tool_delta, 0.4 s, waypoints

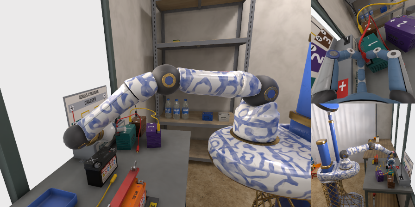R -188 290 675, 25 30 92, 52 76 -39, 6, tips 0 -11 130, 12 8 132, -7 -3 130. Base. Camera 393, -1 26 97, 100 4 0

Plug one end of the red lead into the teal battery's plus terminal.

R501498496500499500501t500498500i500500501m499501500 B500500500
